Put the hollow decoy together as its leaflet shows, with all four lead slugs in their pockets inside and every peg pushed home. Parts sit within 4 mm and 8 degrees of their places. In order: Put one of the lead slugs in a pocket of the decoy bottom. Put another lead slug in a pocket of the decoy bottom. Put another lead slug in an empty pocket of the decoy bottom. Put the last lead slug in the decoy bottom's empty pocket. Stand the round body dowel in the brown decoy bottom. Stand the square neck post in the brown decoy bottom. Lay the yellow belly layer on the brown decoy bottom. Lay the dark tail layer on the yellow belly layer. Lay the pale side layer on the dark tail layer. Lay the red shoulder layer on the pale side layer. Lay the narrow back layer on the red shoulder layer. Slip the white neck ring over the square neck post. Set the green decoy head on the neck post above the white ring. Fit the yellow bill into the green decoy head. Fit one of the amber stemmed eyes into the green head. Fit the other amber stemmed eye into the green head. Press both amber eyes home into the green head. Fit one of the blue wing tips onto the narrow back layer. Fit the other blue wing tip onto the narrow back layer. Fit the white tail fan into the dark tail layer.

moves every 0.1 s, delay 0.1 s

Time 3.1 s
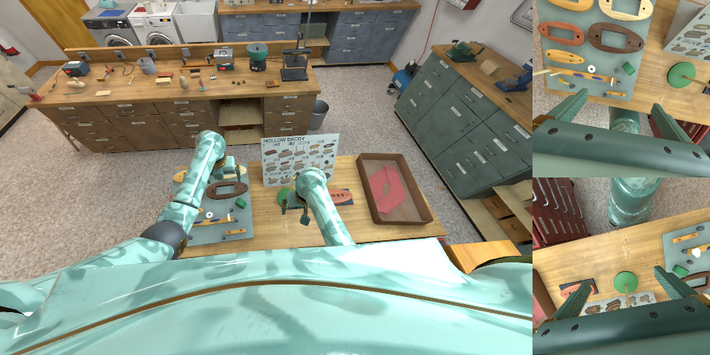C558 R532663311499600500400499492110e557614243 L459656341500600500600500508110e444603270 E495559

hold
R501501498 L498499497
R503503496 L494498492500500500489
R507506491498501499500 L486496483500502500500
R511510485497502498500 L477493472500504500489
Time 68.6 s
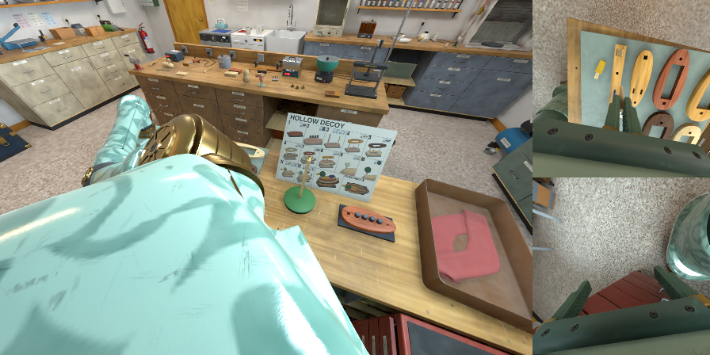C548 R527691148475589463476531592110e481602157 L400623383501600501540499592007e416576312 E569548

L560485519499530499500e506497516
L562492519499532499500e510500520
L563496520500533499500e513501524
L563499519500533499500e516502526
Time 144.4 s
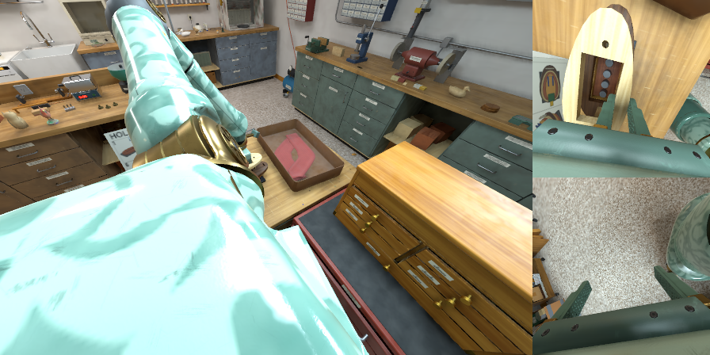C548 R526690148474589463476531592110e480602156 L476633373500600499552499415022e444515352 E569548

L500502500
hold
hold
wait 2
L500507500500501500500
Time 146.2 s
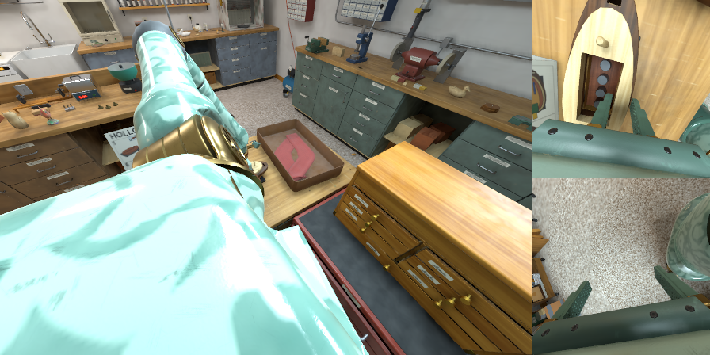C548 R526690148474589463476531592110e480602156 L476645373500600499552500414030e448525356 E569548

L500499500
L500493500
L500484500
L499470501500501500500
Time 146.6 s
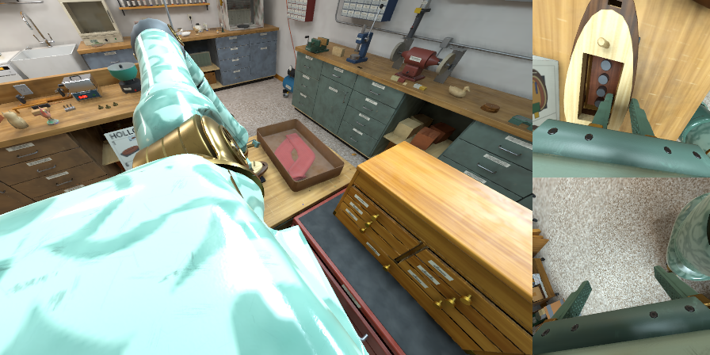C548 R526690148474589463476531592110e480602156 L476643373500600499552500414030e448524356 E569548

L496460502500504500508e486471484
L492459505500510500500
L487465508499516500500
L483472512499519500500
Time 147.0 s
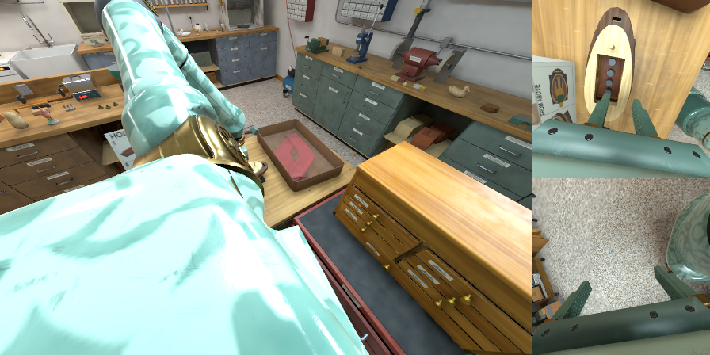C548 R526690148474589463476531592110e480602157 L474627375500600500543500410038e443513350 E569548

L480477514500519500500
L477482516500519500500
L474486518500519500500
L472489520500519500500
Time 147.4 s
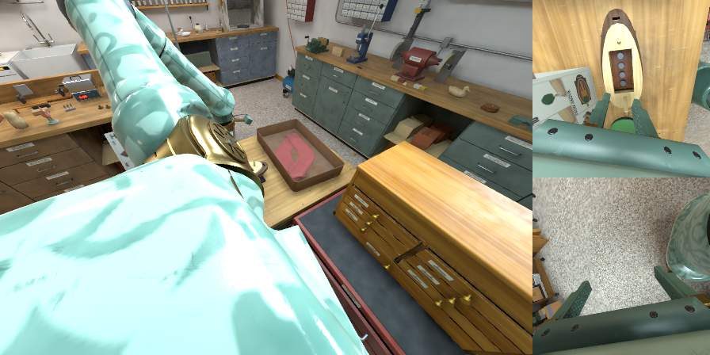C548 R526690148474589463476531592110e480602156 L465618381500600499516499401038e436509344 E569548

L471491520500520500500
L472492519500520500500
L474493518500518500500
L478496516501515500500
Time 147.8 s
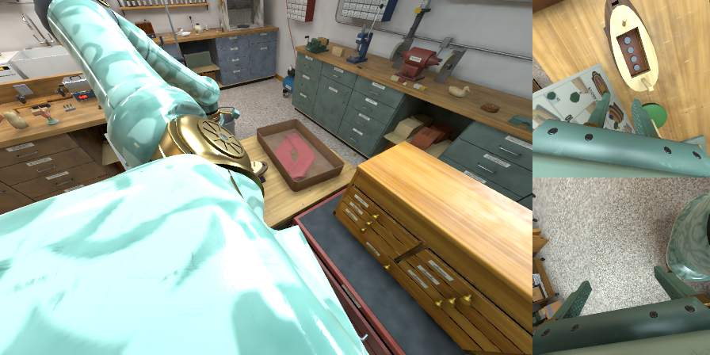C548 R526690148474589463476531592110e480602156 L453614389501600499487499401038e430512340 E569548

L482499513501511501500
L488501509500507501500
L492503505
L496503503
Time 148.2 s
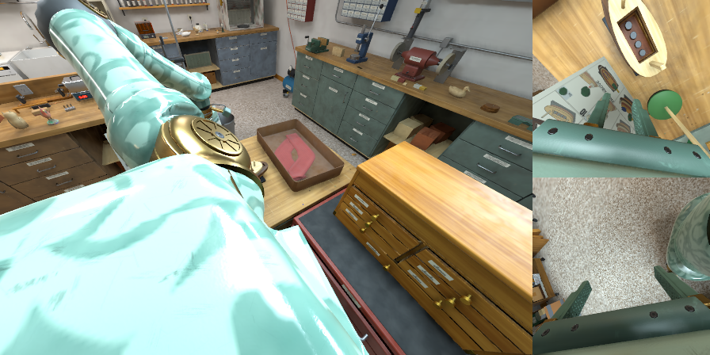C548 R526690148474589463476531592110e480602156 L446614394500600499473499404038e428515339 E569548

L498502501501500500500
hold
L500499500
hold
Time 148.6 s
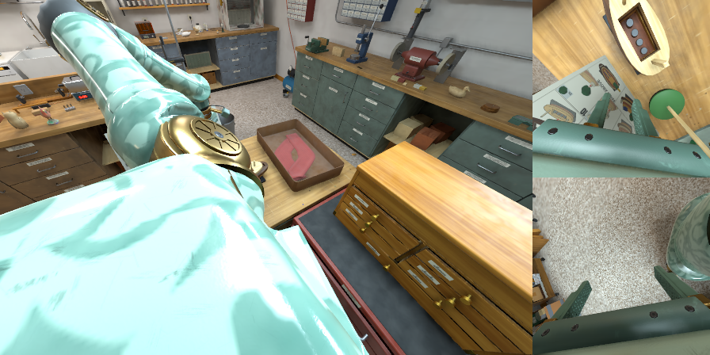C548 R526690148474589463476531592110e480602156 L445615395500600500472500404038e427516339 E569548

hold
L500500500
B498501505
B496502515
B493504527
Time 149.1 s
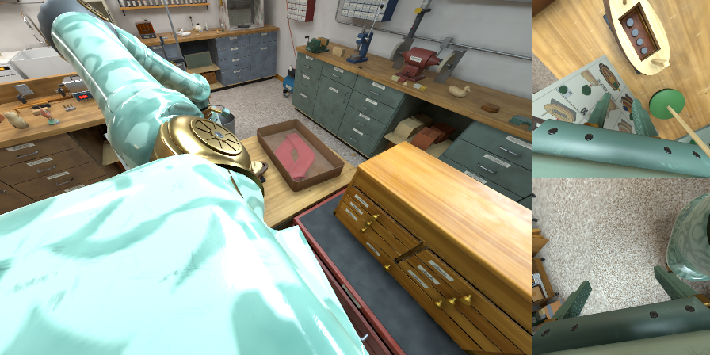C548 R526690148474589463476531592110e480602156 L445615395500600500472500404038e427516340 E569548

B489506537
B486507546
B484508555
B482509563
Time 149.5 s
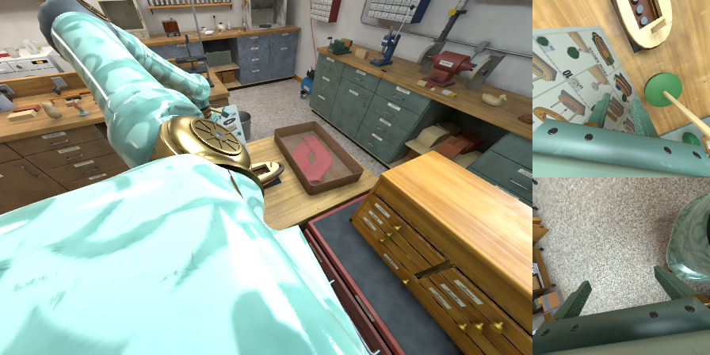C548 R526690148474589463476531592110e480602156 L445615395500600500472500404038e427516339 E569548

B480510569
B478511574
B477512577
B476512580
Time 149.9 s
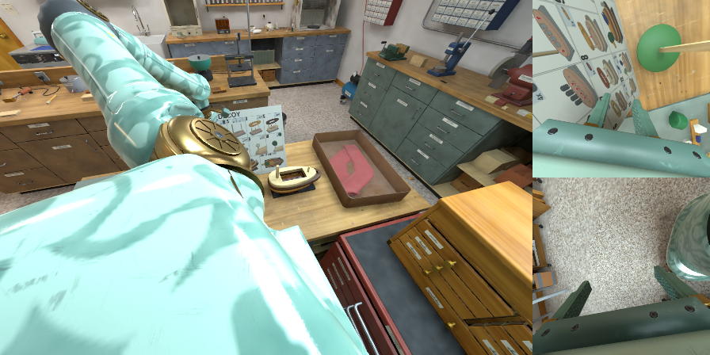C548 R526690148474589463476531592110e480602156 L445615395500600500472500404038e427516339 E569548

B476511581
B476511579
B477511576
B479510572
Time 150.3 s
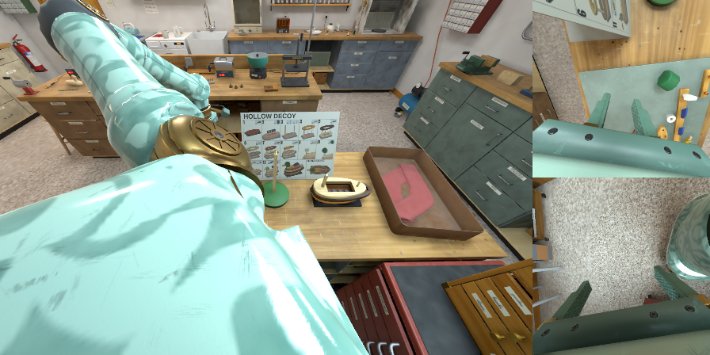C548 R526690148474589463476531592110e481602156 L445615395500600500472500404038e423516337 E569548

B480510567
B482509560
B485508552
B488506543
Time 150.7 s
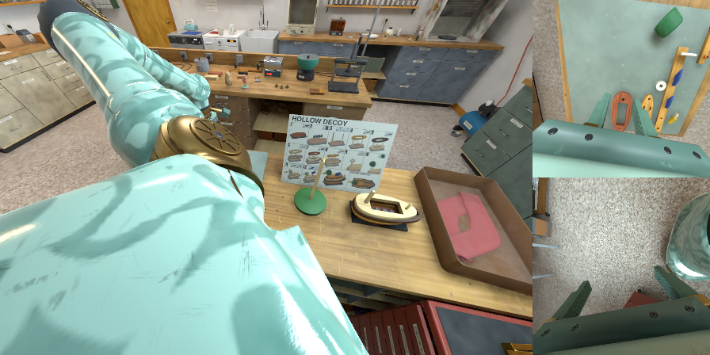C548 R526690148474589463476531592110e480602156 L445615395500600500472500404038e427516339 E569548

B490505533
B493504523
B497502512
hold
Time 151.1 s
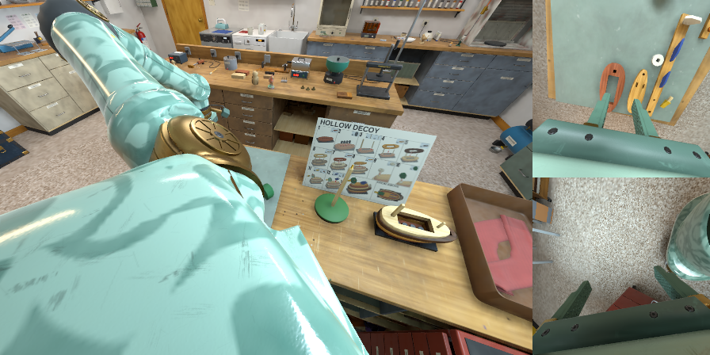C548 R527690148475589463476531592110e480602157 L445615395500600500472500404038e428516340 E569548

hold
hold
hold
L499501500
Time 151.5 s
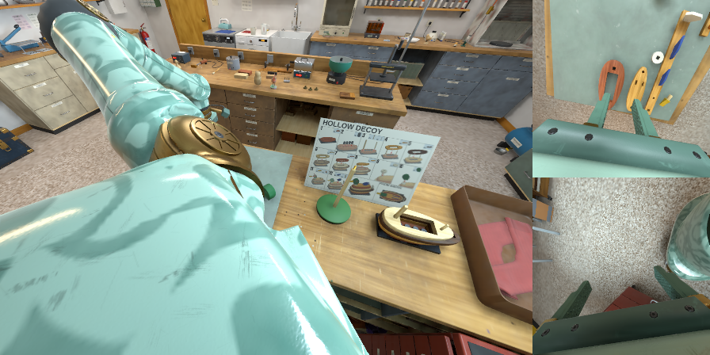C548 R526690148474589463476531592110e480602156 L445615395500600500472500404038e427516340 E569548

L499507501
L499516502499500500500
L499532501
L499546501
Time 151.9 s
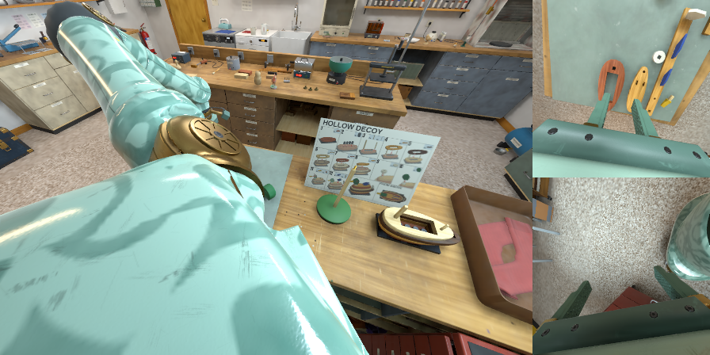C548 R526690148474589463476531592110e480602156 L445617395500600500472500404038e428519341 E569548

L500555500
L500557500
L500546499
L500531500
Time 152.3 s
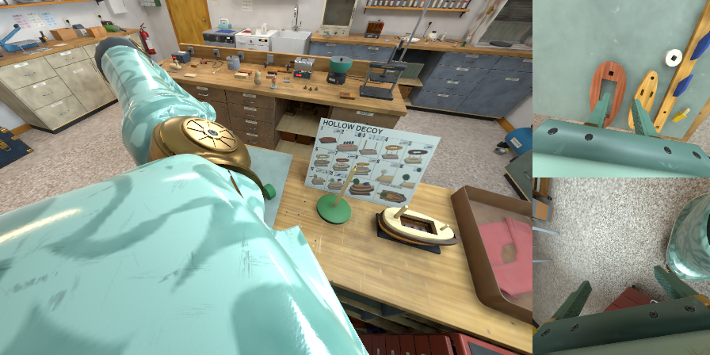C548 R526690148474589463476531592110e480602156 L445640396500600499472499404038e434531349 E569548

L499517500
L499508500
hold
hold
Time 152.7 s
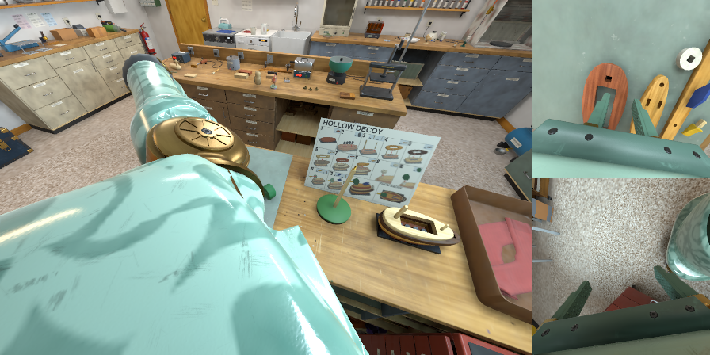C548 R526690148474589463476531592110e480602156 L445650396500600499472499404038e438537353 E569548

hold
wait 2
L500505499
L499511499
L499516499
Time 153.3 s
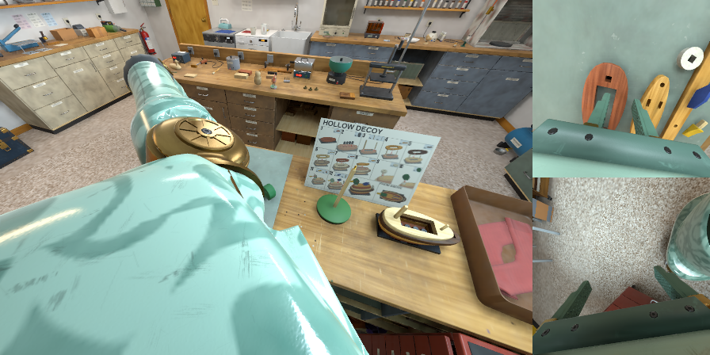C548 R526690148474589463476531592110e480602156 L445651396500600499472499404038e439538353 E569548

L500516500
L500511500
L500505500
L500502500
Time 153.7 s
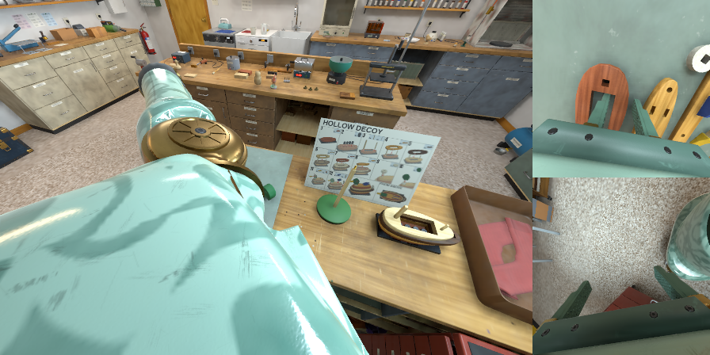C548 R526690148474589463476531592110e480602156 L444657395500600499472499404038e443542355 E569548

hold
hold
L500499500501500500462
hold
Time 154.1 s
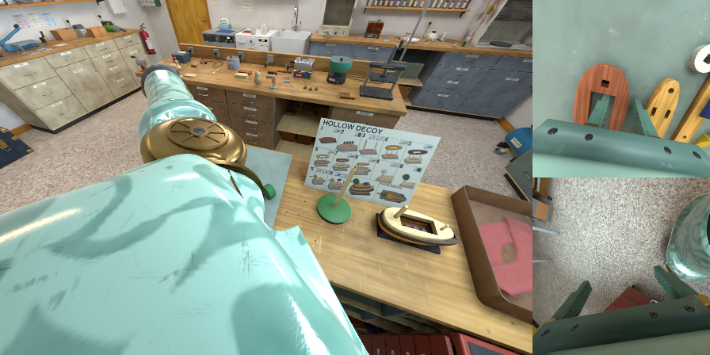C548 R526690148474589463476531592110e480602156 L444657396500600499472499404038e443542355 E569548

hold
hold
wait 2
L500496499
L500492499
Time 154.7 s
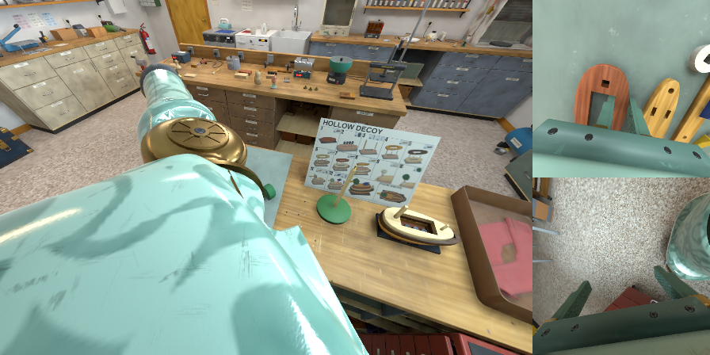C548 R526690148474589463476531592110e480602156 L444657396500600500472500404022e443542355 E569548

L501483499
L504474499500501500500
L512463495499505500500
L521456492499511500500
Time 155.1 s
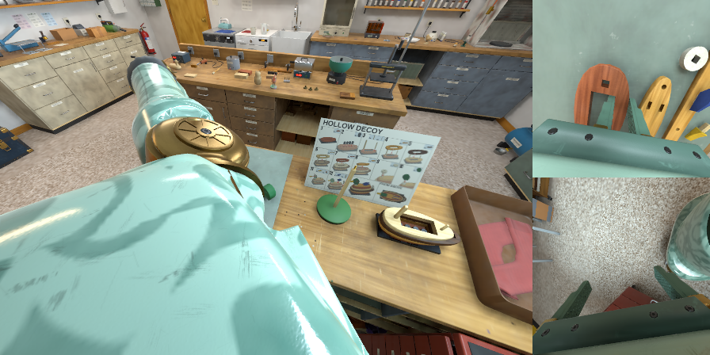C548 R526690148475589463476531592110e480602156 L445651395500600500472500404022e439537353 E569548

L533454489500519500500
L543456486500525499500
L551461483500528499500
L554466481499529500500
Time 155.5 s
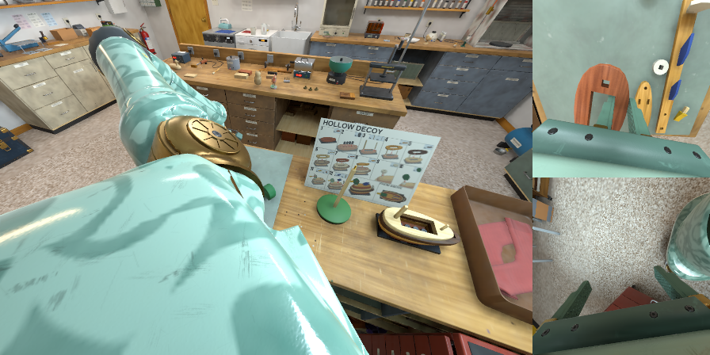C548 R526690148474589463476531592110e480602156 L458632391500600500449500414022e433524347 E569548

L557469480499529500500
L558471479499529500500e506501505
L558472479499530499500e508506508
L558473480499529499500e513509512
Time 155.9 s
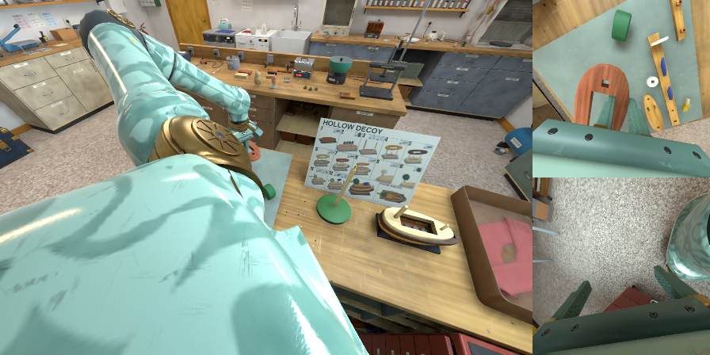C548 R526690148474589463476531592110e480602156 L481618383499600500418500443022e434521347 E569548

L558473480500529500500e517513515
L558473479500529500500
L557473480500528499500
L556473480499527499500
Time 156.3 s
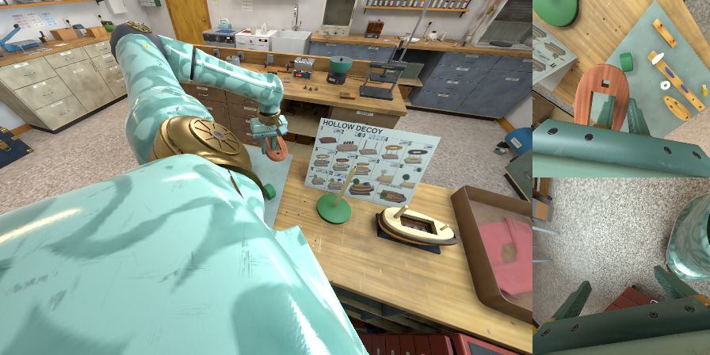C548 R526690148475589463476531592110e480602156 L503607375500600500402500479022e441526353 E569548

L555474481499527500500
L553475482500527500500
L552475482500527500500
L552474481500526500500
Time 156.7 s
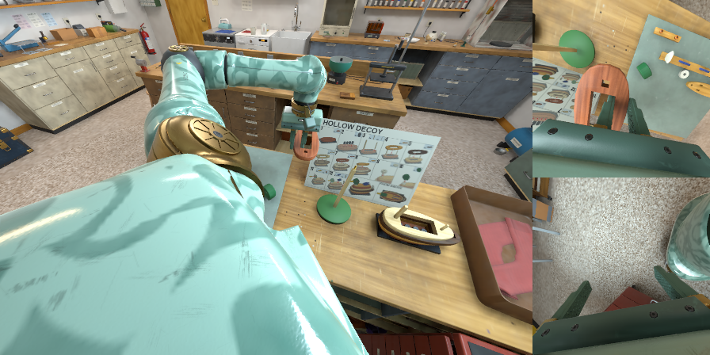C548 R526690148474589463476531592110e480602156 L530594366500600500403500525022e457537361 E569548

L554474481500527500500
L556473481500528499500e564512502
L556473481500528499500
L556473480501528499500
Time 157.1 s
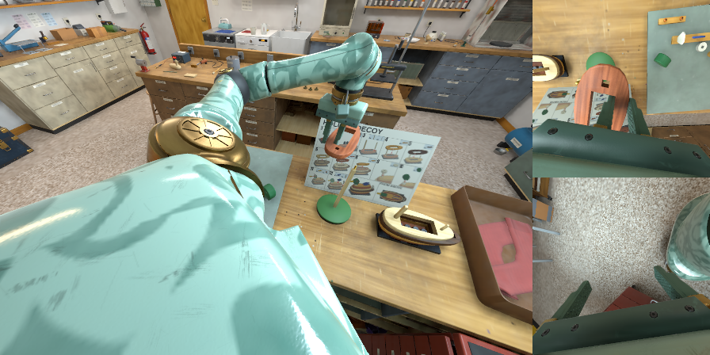C548 R526690148474589463476531592110e480602156 L553583357500600499421500561022e483547364 E569548

L557475479501529500500e562485487
L558477479500529500500e557476483
L559487479500528499500e556485477
L558501480500528499500e553498472
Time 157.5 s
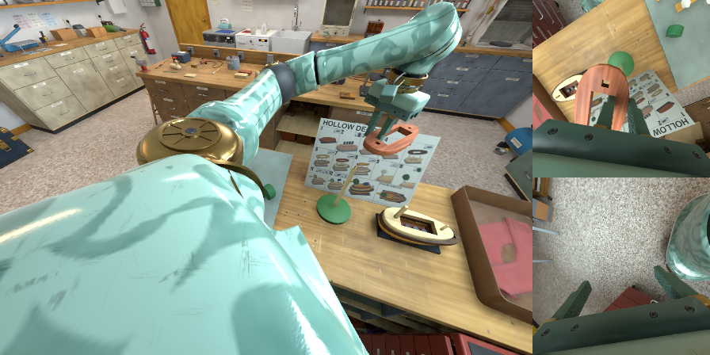C548 R526690148474589463476531592110e480602156 L577572349499600499454500589022e510541359 E569548

L549522483500527499500e545514472
L538539487500526499500e531529475
L523550493500525498500
L512553497500523499500
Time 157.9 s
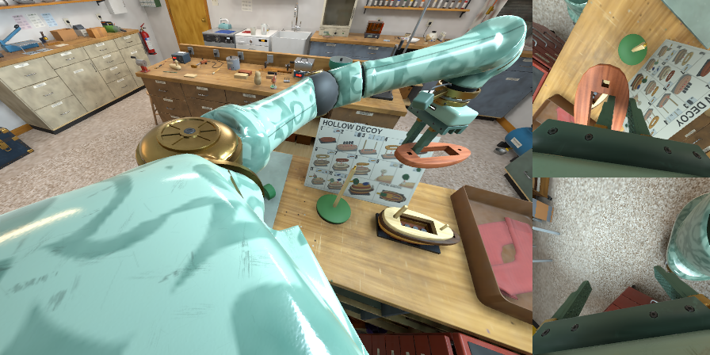C548 R526690148474589463476531592110e480602157 L598579341499600500493500600022e530545347 E569548

L504551500500520499500
L500547501500518499500
L499541501500514499500
L499536501500509500500e496525492
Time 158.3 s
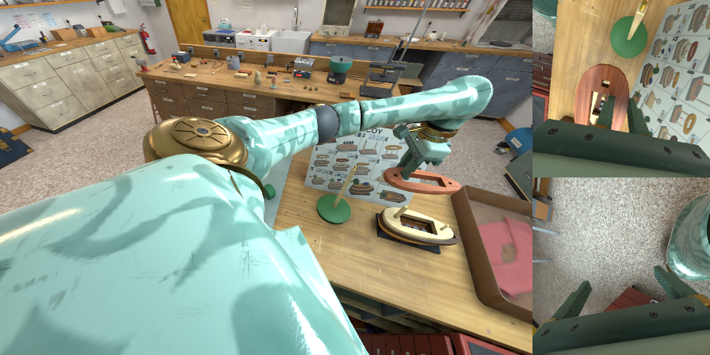C548 R526690148474589463476531592110e480602156 L602600340500600499524501597022e531560342 E569548

L499531501501505500500
L499526500
L499518500500501499500
L499512500
